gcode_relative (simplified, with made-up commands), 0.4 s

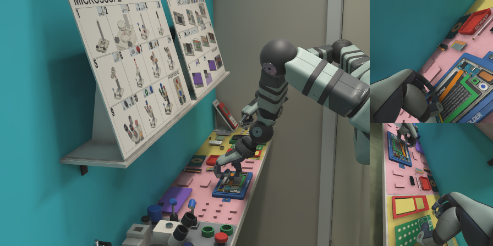R 474 -300 86, 0 1 -100, 81 58 0, 22, tips 14 16 90, 13 63 92, 5 37 62, -8 34 56. L 497 38 24, 7 1 -100, -100 -5 -7, 6, tips 14 -26 90, 15 -53 92, 5 -36 62, -8 -34 56. Base. Camera 210 1266 591, 31 -91 -28, -95 -31 -5

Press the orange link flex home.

T1 G91 G1 X0.0 Y0.1 Z0.0 A0.0 B0.0 C0.0 S21.4
T2 G91 G1 X-3.2 Y16.0 Z-3.4 A0.0 B0.0 C-1.3 S6.7
